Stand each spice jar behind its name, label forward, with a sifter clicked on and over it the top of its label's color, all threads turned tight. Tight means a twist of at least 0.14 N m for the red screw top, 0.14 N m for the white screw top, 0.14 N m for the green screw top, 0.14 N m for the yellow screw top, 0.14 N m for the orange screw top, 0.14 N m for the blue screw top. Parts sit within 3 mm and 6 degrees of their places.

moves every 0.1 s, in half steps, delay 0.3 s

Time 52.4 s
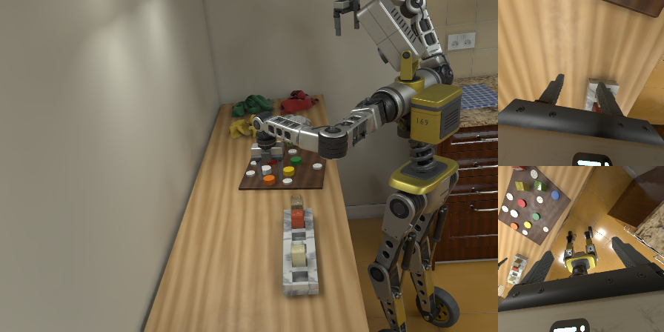C527 R589617761500600500574500567110e652596749 L493708638501600500598499479062e544656582

L416508600500514502500e429520609
L416506600500514502500e439512619
L421506594500514502500e453508621
L426508585500514502500e468504619
L438504568500512502500
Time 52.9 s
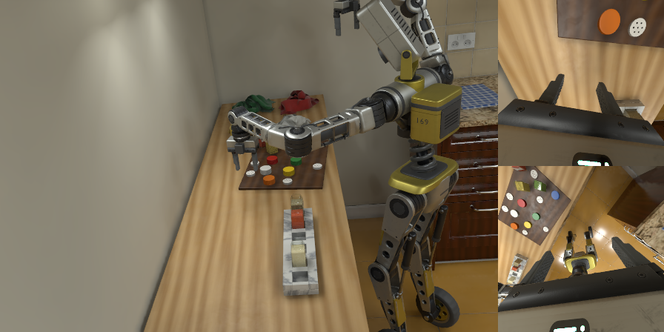C527 R589616761500600500574500567110e652595749 L470711665501600500594499465062e520664609

L453502550500508502500
L472502526499504504500
hold
hold
hold
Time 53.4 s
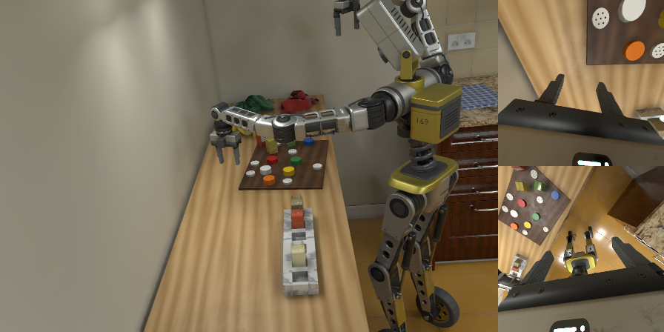C527 R589617762500600500574500567110e652595749 L455712685501600500590499456062e512664640

hold
hold
B500500497
B500500487
B500500473
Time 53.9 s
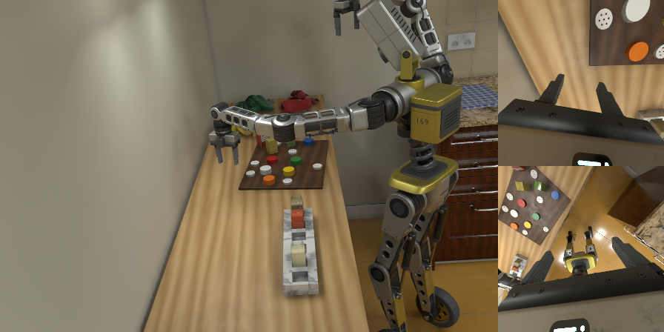C527 R589617762500600500574500567110e652595749 L454712685500600500590500456062e512664642

R502500502 L501498504 B500500459
L501498506 B500500447
B500500437
R502500500 L500500502500502500500 B500500431
B500500428
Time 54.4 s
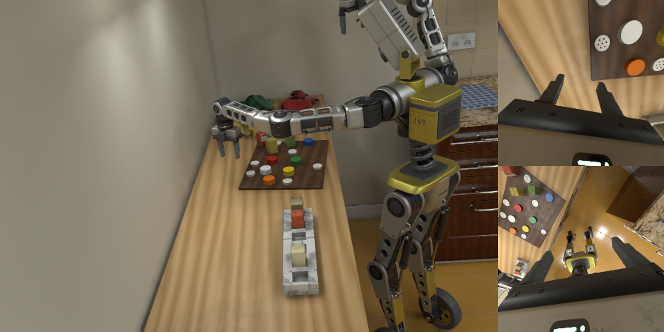C527 R598617765500600500580500559110e658595748 L456712702500600500585500448062e510664651

R502500500 B500500427
B500500429
B500500434
B500500443
B500500453
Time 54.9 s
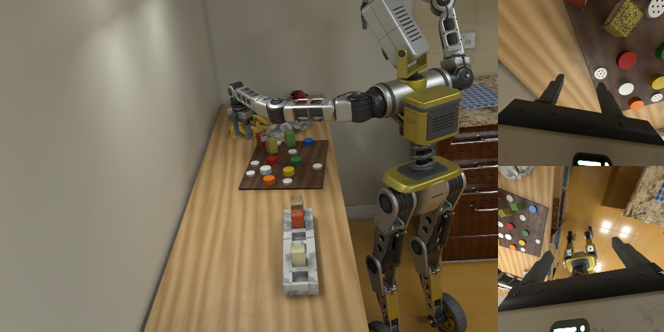C527 R625617772500600500593500536110e677595740 L470712749500600500568500426062e509664685

L498500498 B500500465
R498500500 B500500479
R496500499 L498500498
L497502495
hold
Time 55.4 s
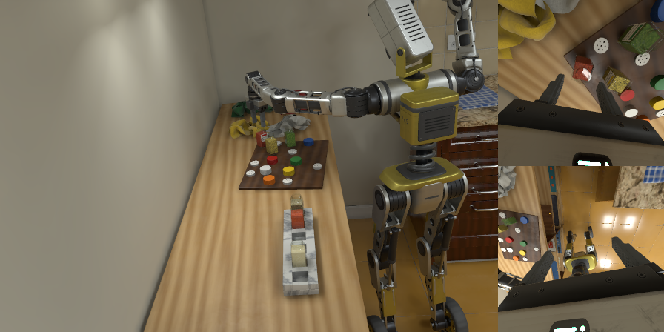C527 R643617772500600500598500519110e690595730 L487712777500600500553500415062e514664710

L500500500500498500500
hold
hold
hold
L500518498
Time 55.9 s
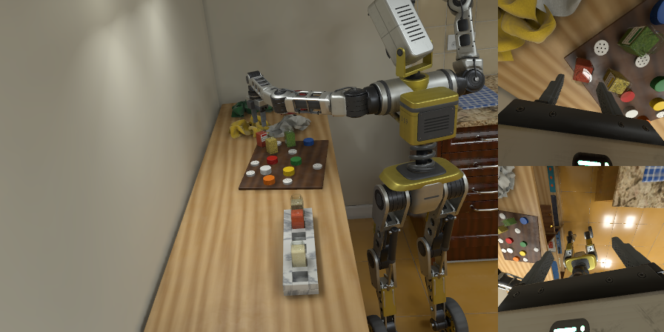C527 R643617772500600500598500518110e690595729 L487712778500600500554500416062e514664711

L501538496500498500500
L501550496
L500552498
L500548498
L500542498
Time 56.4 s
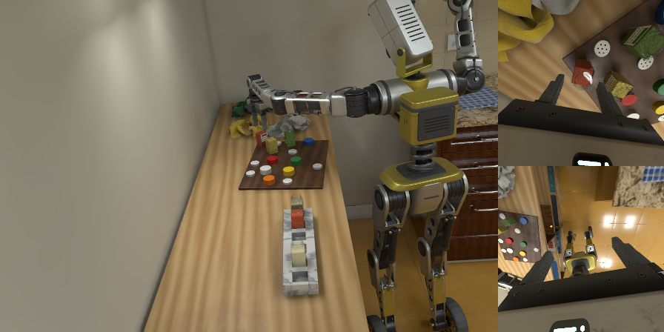C527 R643617772500600500598500518110e690595729 L487718777500600500554500416062e514666710

L500530500
L500520502
L500512500
hold
hold
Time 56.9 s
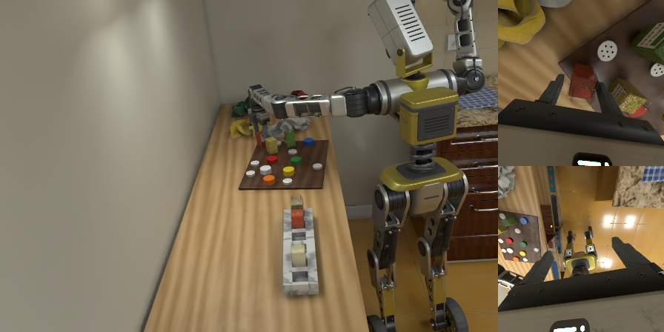C527 R643617772500600500598500518110e690595729 L487729777500600500554500416062e514670710

L500500500500500500460
L500500500500500500460
L500500500500500500460
L500500500500500500490
L500500500500500500490
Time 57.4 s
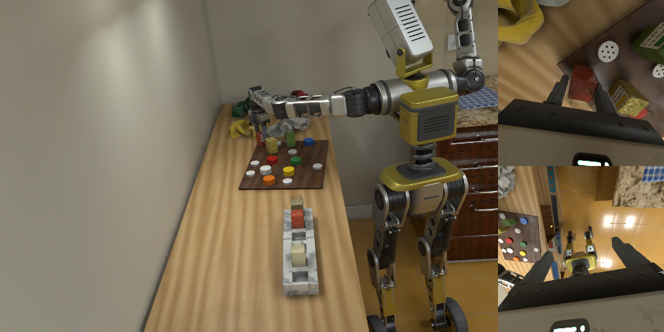C527 R643617772500600500598500518110e690595729 L487730777500600500554500416044e514671710

L500500500500500500490
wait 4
L500476500
L500446500
L500416500
L500402498
L499406492
L496420481
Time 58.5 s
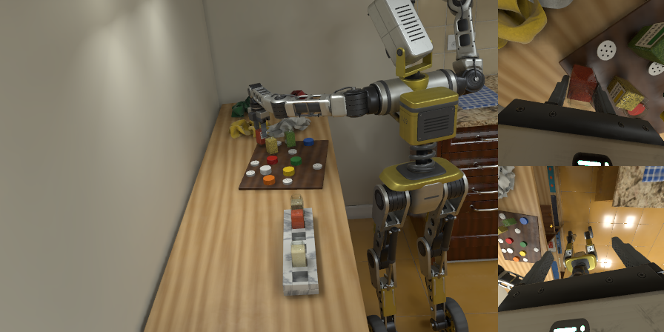C527 R643617772500600500598500518110e690595729 L487725777500600500554500416044e514669710

L492446456500502500500
L485472429500504500500
L479490402500506498500
L475496386500508498500
L475500375500510500500
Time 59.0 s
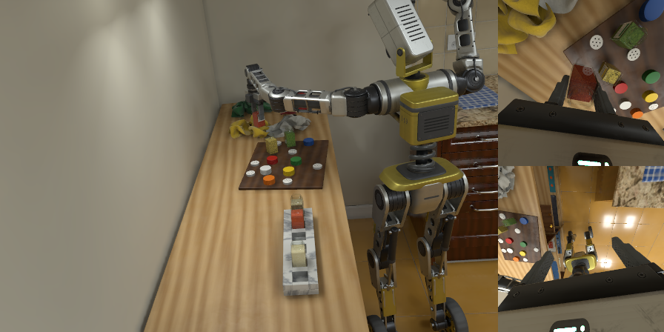C527 R643617773500600500598500518110e690595729 L487703772499600500554500416044e511661705

L477502374500510500500
L477504374498508498500
L475506373498508498500
L473506373500508500500
L475506375500508500500e524492398
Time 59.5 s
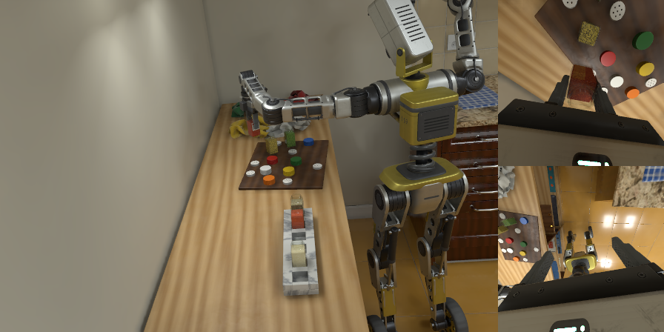C527 R643617772500600500598500518110e690595729 L480702741499600501547501412044e504661674

L477506384498508500500
L478506394498508500500
L482504413500506500500
L487502434500504500500
L493502463
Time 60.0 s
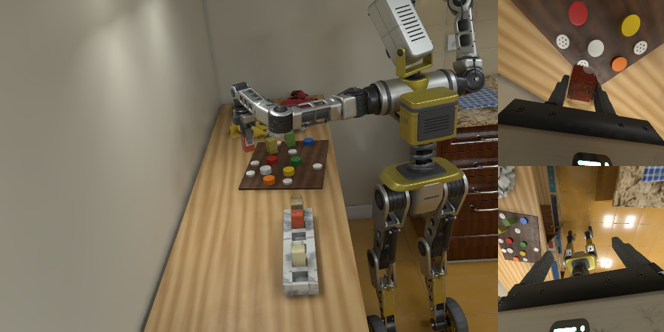C527 R643617772500600500598500518110e690595729 L473703708500600500540500409044e510658646

hold
hold
hold
B500500501
B500500508
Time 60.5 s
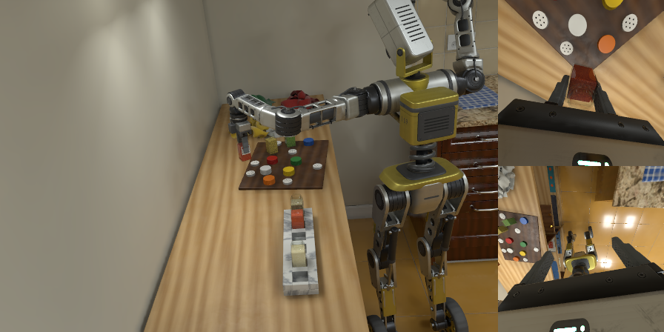C527 R643617772500600500598500518110e690595729 L470704693500600500537500407044e515657636

B500500520
R498500500 L498498498 B500500535
B500500548
L501500496 B500500559
L500500498 B500500566
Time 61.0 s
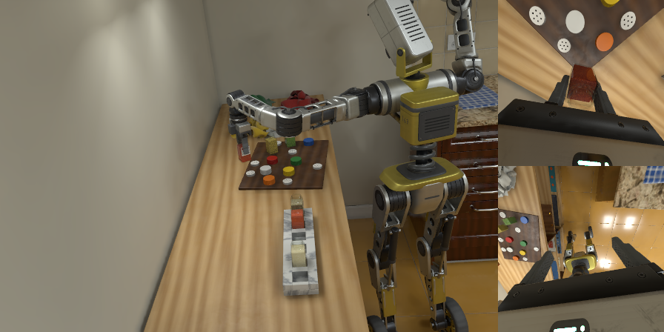C527 R640617773500600500598500521110e689595731 L470704689500600500540500408044e515657633

B500500571
R498500500 B500500572
B500500571
B500500566
R502500500 B500500557
